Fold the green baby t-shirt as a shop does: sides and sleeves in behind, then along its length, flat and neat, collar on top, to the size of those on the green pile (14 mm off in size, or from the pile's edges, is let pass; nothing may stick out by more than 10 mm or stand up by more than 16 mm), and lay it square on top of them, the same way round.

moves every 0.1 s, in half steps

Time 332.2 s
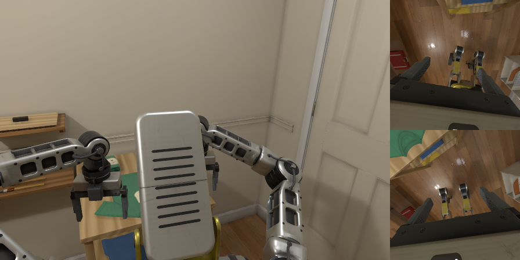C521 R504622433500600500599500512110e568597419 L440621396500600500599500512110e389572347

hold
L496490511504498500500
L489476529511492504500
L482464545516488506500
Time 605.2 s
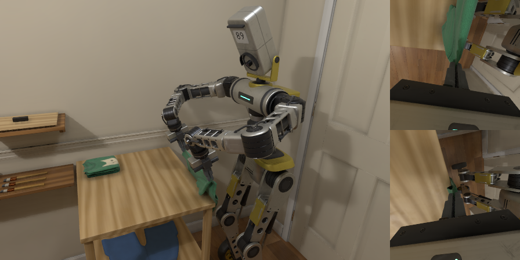C521 R489645555531594514586466538003e484585619 L520645487532594514586465538004e548575427

hold
hold
L500500500
hold
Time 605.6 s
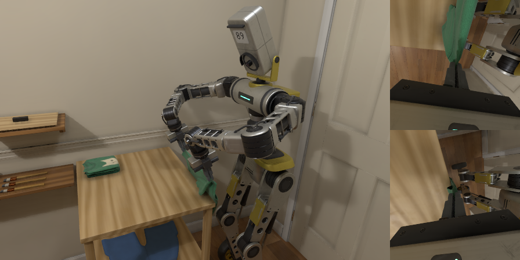C521 R489645555531594514586466538003e484585619 L520645487532594514586465538004e548575427

hold
hold
hold
hold
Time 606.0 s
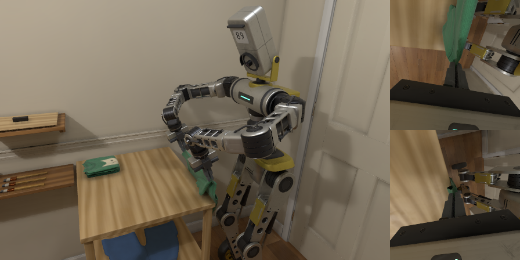C521 R489645555531594514586466538003e484585619 L520645487532594514586465538004e548575427

hold
hold
hold
hold
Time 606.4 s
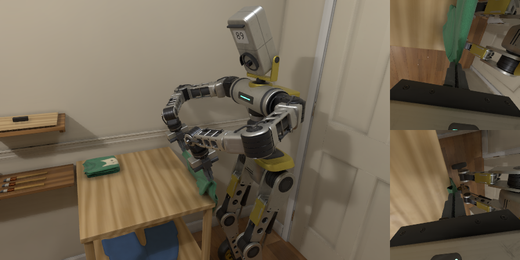C521 R489645555531594514586466538003e484585619 L520645487532594514586465538004e548575427

hold
hold
R496500502 L496500502
R491498504 L491498504
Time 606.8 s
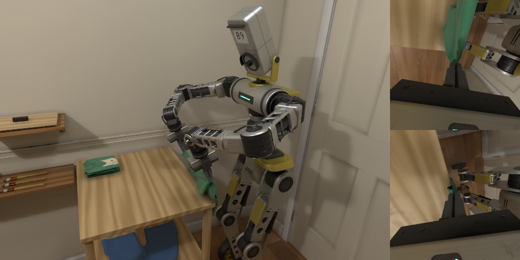C521 R489645556531594514586466538003e484585619 L519645488532594514586465538004e548575427

R483498507 L484498509
R478498510 L478498510
R472496512 L472498512
R468496512501500497500 L470496511
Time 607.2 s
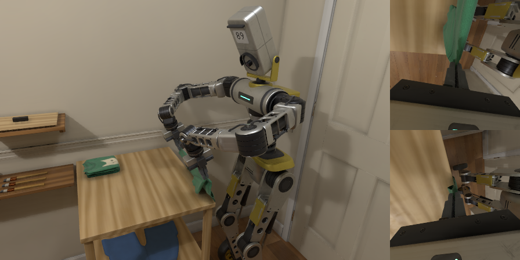C521 R485644558531594514586466538003e484584620 L515644490532594514586465538004e544575430

R467496510 L467496510
R467496505 L466496506500498500500
R470498502 L470498502
R473500499 L473500499
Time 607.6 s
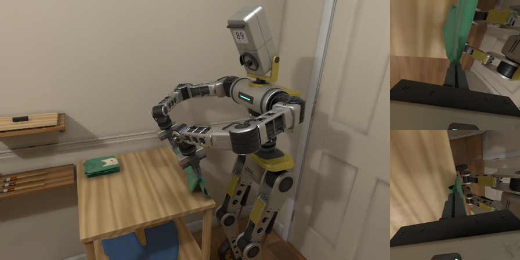C521 R478643559533593514585464538003e483584619 L508643491532594514585465538004e540575434

R475504493 L475504493
R476510491501500502500 L476510491
R476518489 L477518488499500503500
R476524489499500503500 L477524488e491506510
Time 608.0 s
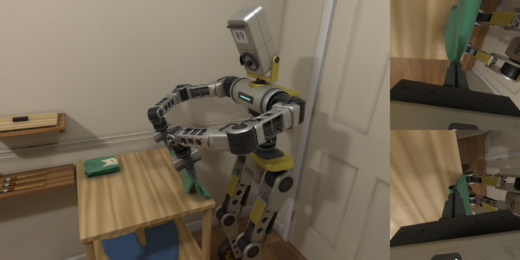C521 R471646557532594514586465538003e482585616 L502646489531594514586466539004e538577436

R476530489498500505500 L476530489498500505500e491506510
R476532489498500505500 L474532490e490512513
R476532489497500503500 L475532487498500505500e490516513
R473530488497500503500 L475532487e492514512
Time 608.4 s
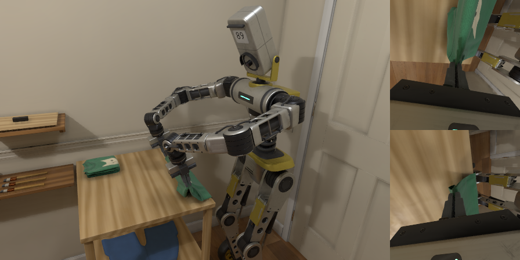C521 R466653555529595513587468538003e481587612 L496653487528595513587469539004e537579439

R475530487 L475530487499500503500
R475530487500500504500 L475530487499500503500
R475532487e496504476 L473530488498500505500
R475532487499500503500 L475532487
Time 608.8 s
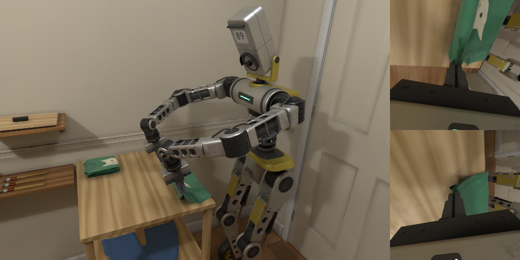C521 R460660552527595512587470539003e480589606 L490660484526596512587471539004e535582442

R472530486497500503500 L475530487499500503500
R475528487 L474528485499500503500
R476524489499500503500 L475524487
R477520488 L476520489
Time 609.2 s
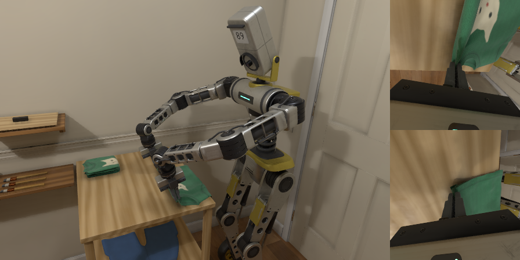C521 R455666549526596511588472539003e480592600 L485666481525596512588472539004e533586447

R477516488 L478516490
R476514489 L477514488
R476512489 L476512489
R476512489 L476512489
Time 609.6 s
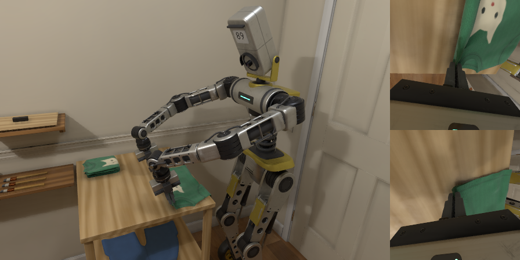C521 R449669547526596511588472539003e480593593 L480669479525596512588472539004e530589452

R475512487 L475512487
R477510488 L477510488
R478508490 L478510490
R478508490 L479508492
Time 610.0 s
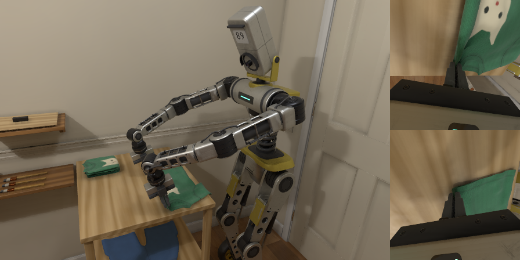C521 R444671544526596511588472539003e480595585 L475671476525596512588472539004e527591460

R483508490 L481506491
R486504493 L485506491
R489502496 L491504495
R494502496 L495502498498500501500
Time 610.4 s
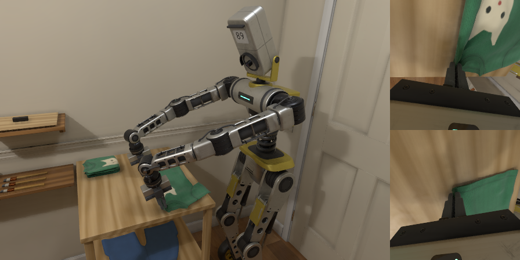C521 R442672543526596511588472539003e481595579 L472672475525596511588472539004e525593467

hold
hold
hold
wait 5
R498500501501500502514 L499500498500500500515
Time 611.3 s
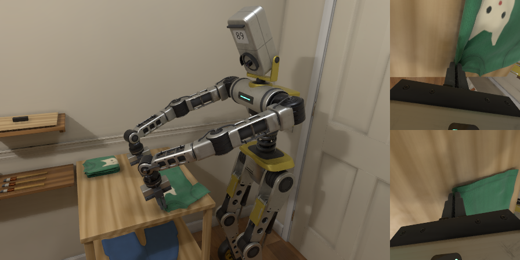C521 R441672543525596511588472539003e481595578 L472672475525596511588473539004e525593468

R496500500499500503525 L497500497501500502525
R495500498497500503500 L495500498499500503500
R494498496498500505511 L495498498498500505511
R493498499498500505500 L493498499498500505500
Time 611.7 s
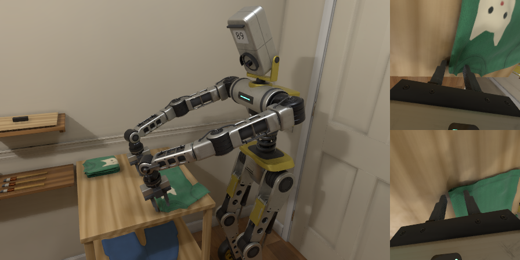C521 R440672542522597510589476539040e481595579 L471672474522597510589476540040e525593466

R492496497498498505500 L494498496498500505500
R494492496498498505500 L493492499498500505500
R494486496498500505503 L492486497496500506503
R493480499497502508500 L492478497496500506500
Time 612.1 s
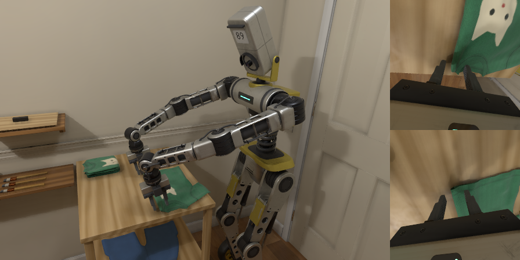C521 R439670542519598509589479540043e480594582 L469670474519598508589480540043e526591463

R493474499497500508500 L493474499499500507500
R495472498496500506500 L493472499497500508500e504472470
R496472495496500506505 L496470500497500508505
R501472497496500511500e494480535 L501470506495500509500
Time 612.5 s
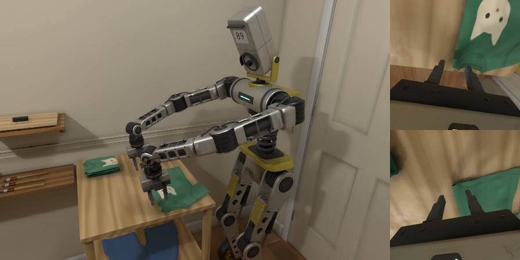C521 R438664541513599506590486541048e479591588 L468664474513599506590486540048e527586456

R511472500495500513505 L506472513494500511505
R522472501494500511500 L512474517495500513500
R526474500494500511500 L515474520495500513500
R523478499494500511500 L514478518496500511500
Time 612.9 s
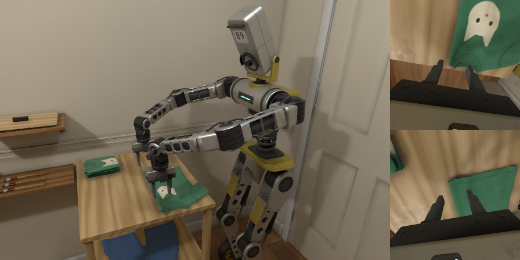C521 R442658541502600502591498541053e478587599 L470658478502600501591498541053e530580448

R517486499496500506500 L510486513497500508500
R508494499499500503500 L505494507
R502498499500500500505 L501498502500500500506
hold
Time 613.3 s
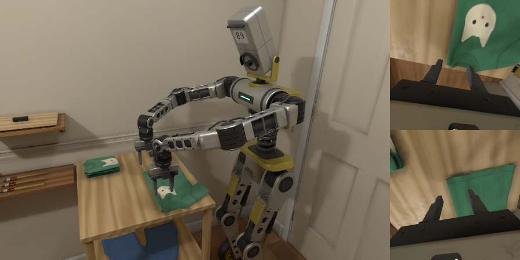C521 R444656541500600500591500541058e479587602 L471656479500600500591500541059e531578446

R500500500500500500497
L501500502500500500497
hold
hold
hold
